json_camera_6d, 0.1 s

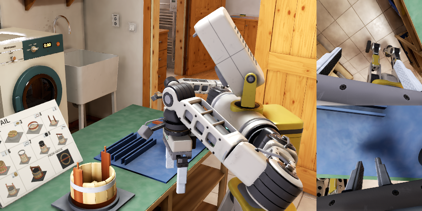R 57 100 1721, -1 92 40, 22 -39 89, 25. L 43 175 944, -2 94 34, -19 -34 92, 110. Base. Camera 1638, 2 -94 -34
{"right": {"position": [0.057, 0.100, 1.721], "rotation": [-0.976, -0.100, 0.193, 0.217, -0.390, 0.895], "gripper": 0.025}, "left": {"position": [0.043, 0.175, 0.944], "rotation": [-0.982, 0.043, -0.185, -0.189, -0.342, 0.921], "gripper": 0.110}, "base": [0.000, 0.000, 0.000]}

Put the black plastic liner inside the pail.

{"right": {"position": [0.088, 0.082, 1.780], "rotation": [-0.910, -0.164, 0.380, 0.414, -0.374, 0.830], "gripper": 0.025}, "left": {"position": [0.042, 0.175, 0.944], "rotation": [-0.982, 0.043, -0.185, -0.189, -0.342, 0.921], "gripper": 0.110}, "base": [0.000, 0.000, 0.000]}
